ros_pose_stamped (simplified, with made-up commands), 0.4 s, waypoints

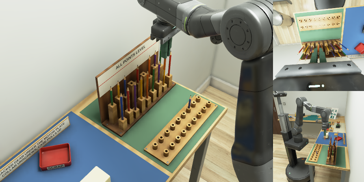R 565 -123 267, -1 1 -100, -23 97 1, 6. Base. Camera -34 456 890, 57 -44 -69, -61 -79 -1
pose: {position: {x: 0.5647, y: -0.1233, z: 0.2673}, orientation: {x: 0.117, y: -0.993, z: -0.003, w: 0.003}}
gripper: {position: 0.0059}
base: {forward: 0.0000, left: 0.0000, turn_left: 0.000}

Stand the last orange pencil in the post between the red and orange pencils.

pose: {position: {x: 0.6520, y: -0.1160, z: 0.2572}, orientation: {x: 0.115, y: -0.993, z: 0.000, w: 0.000}}
gripper: {position: 0.0000}
base: {forward: -0.0006, left: -0.0001, turn_left: 0.000}
